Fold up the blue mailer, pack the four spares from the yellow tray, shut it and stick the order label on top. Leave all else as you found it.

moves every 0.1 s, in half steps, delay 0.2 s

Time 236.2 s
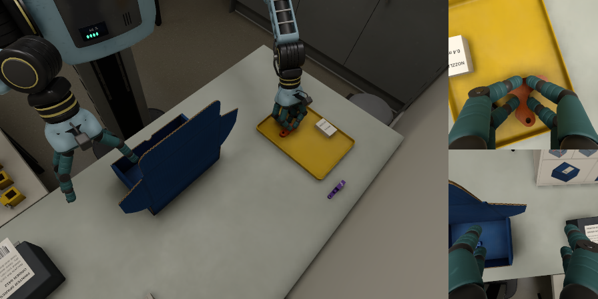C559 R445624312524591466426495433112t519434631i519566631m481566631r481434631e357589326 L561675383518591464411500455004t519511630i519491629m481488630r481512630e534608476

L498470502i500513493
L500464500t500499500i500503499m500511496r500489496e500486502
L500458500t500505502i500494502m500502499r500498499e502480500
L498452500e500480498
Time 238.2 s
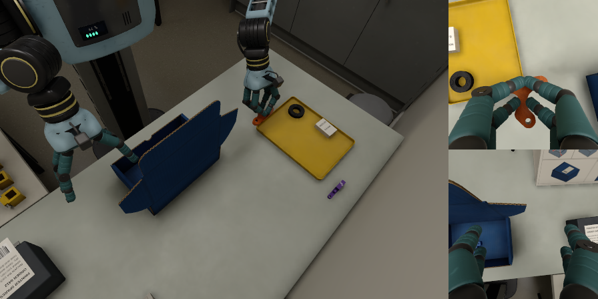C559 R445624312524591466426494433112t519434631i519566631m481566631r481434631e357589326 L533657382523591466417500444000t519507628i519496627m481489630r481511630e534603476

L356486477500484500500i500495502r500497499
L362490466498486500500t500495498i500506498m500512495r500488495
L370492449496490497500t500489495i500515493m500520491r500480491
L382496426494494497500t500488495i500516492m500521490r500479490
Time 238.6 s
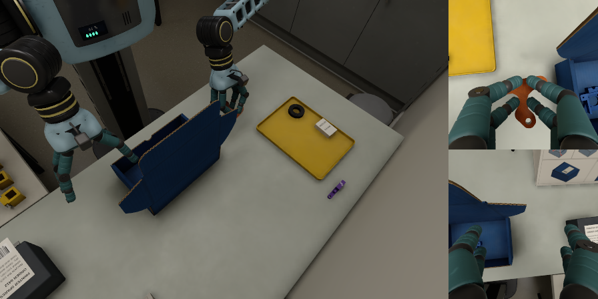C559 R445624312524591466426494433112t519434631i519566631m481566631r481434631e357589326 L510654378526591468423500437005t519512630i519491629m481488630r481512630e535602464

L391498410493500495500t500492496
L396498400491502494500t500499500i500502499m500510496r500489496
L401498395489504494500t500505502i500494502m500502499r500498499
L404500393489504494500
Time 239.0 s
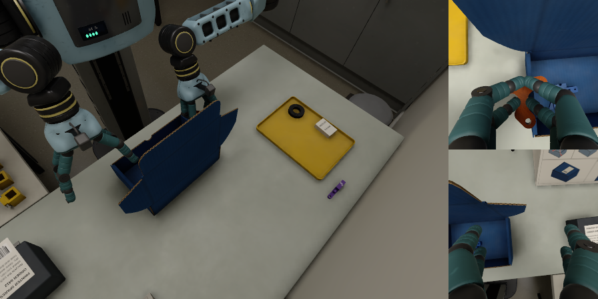C559 R445624312523591466426494433112t519434631i519566631m481566631r481434631e357589326 L492654366530590467425501434000t519507628i519496627m481489630r481511630e531601441

L406500394489504492500e413496387
L406500394489504492500t500496498i500506497m500512495r500488495
L408502392489504492500t500489495i500515493m500520491r500480491
L427522397489498492500t500488495i500517492m500521490r500479490
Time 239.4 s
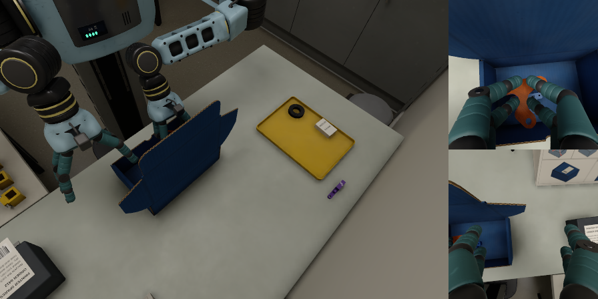C559 R445624312524591466426494433112t519434631i519566631m481566631r481434631e357589326 L477654348533587463424501435005t519512630i519491629m481488630r481512631e519602420

L456552406491490494500t500492496i500512494m500520490
L488576425492484497500t500499499i500502499m500510495r500489495
L512590447494482499500t500505502i500494502m500502499r500498499
L519586469496486499500
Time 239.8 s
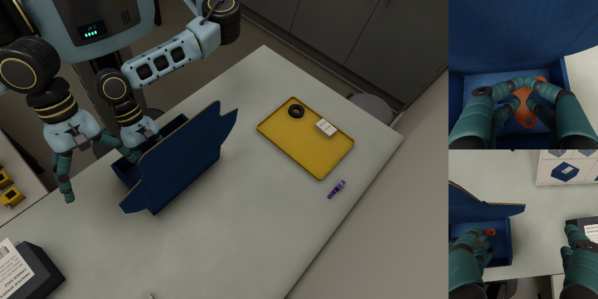C559 R445624311524591466426495433112t519434631i519566631m481566631r481434631e357588326 L466659332537584460426501433000t519507628i519496627m481489630r481511630e503603406

L519578485496490499500i500495502m500503499r500497499
L511558494t500495498i500506497m500512495r500488495
Lt500489495i500515493m500519491r500480491
L504514501t500488495i500516492m500521490r500479490
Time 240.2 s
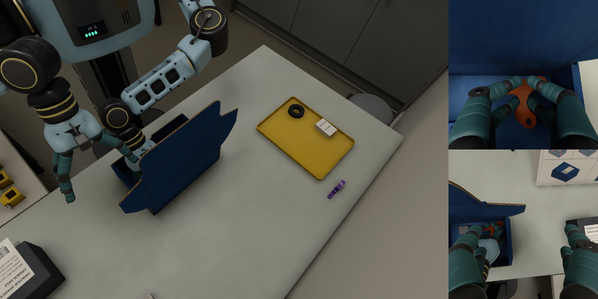C559 R445624312524591466426495433112t519434631i519566631m481566631r481434631e357588326 L468672326541583462431500427005t519512630i519491629m481488630r481512630e496610403

Lt500492496m500520490
Lt500499499i500502499m500511495r500490495
Lt500505502i500494503m500502499r500498499
hold
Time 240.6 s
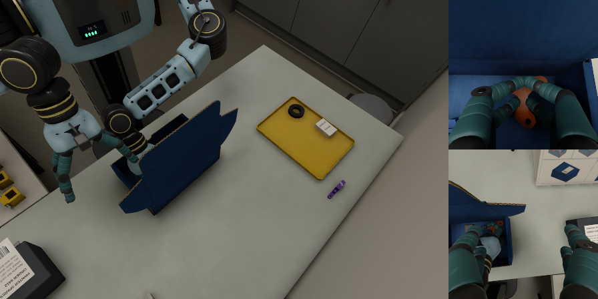C559 R445624312524591467426495433112t519434631i519566631m481566631r481434631e357588326 L468675326541583461432500427000t519507628i519496627m481489630r481511630e495612403

Li500495502
Lt500495498i500506497m500512495r500488495
L503500505t500489495i500515492m500520491r500480491
Lt500488495i500516492m500521490r500479490
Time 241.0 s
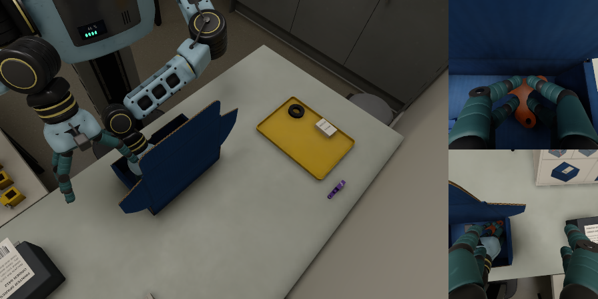C559 R445624312524591467426495433112t519434631i519566631m481566631r481434631e357588326 L468675326541583461432500427005t519512630i519491629m481488630r481512630e495612403

Lt500492496
Lt500499500i500502499m500511496r500489496
Lt500505502i500494502m500502499r500498499
hold
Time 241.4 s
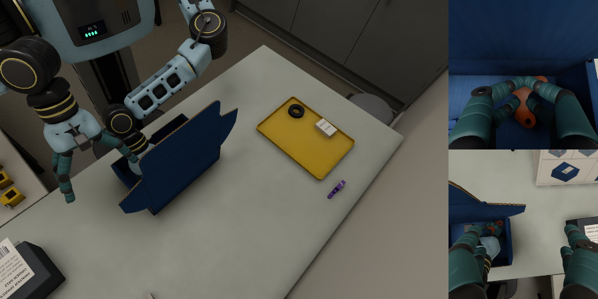C559 R445624312524591467426495433112t519434631i519566631m481566631r481434631e357588326 L468675326541583461432500427000t519507628i519496627m481489630r481511630e496612403

Lm500503499
Lt500496498i500506497m500512495r500488495
Lt500493497i500510496m500515494r500485494
Lt500497498i500505498m500509496r500491496
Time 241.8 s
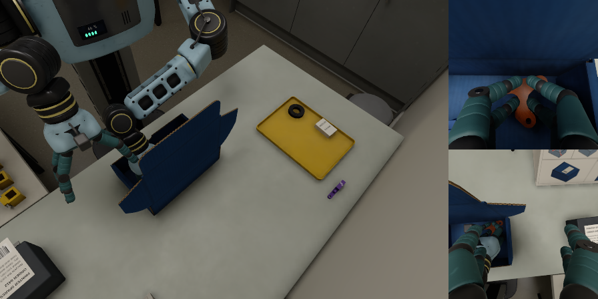C559 R445624312524591467426495433112t519434631i519566631m481566631r481434631e357588326 L468676326541583461432500427004t519511630i519491629m481488630r481512630e496612403

Lt500507502i500492503m500499500r500501500
Lt500512503i500485504m500493501r500507501
Lm500492501r500508501
Lt500506501m500493501
